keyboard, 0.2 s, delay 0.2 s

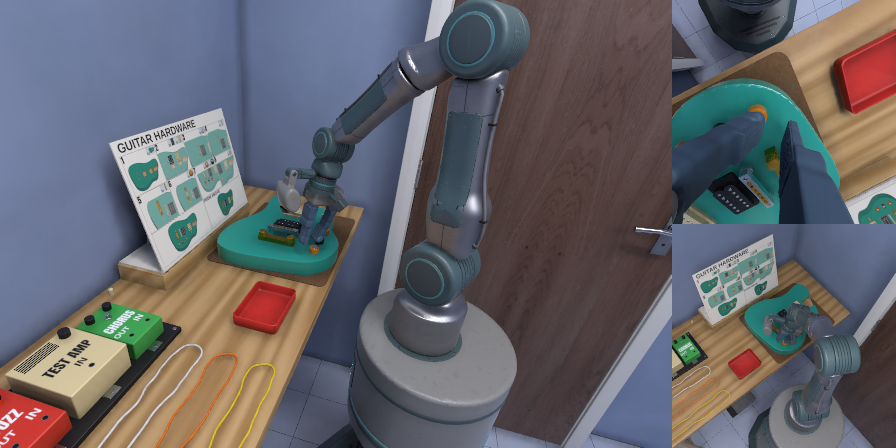R -34 479 805, -20 98 -8, -82 -21 -54, 23. Base. Camera 575, 4 47 88, 100 -9 0

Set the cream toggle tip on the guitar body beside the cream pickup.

> a32 r13 s22 i6 q17 j1 x4
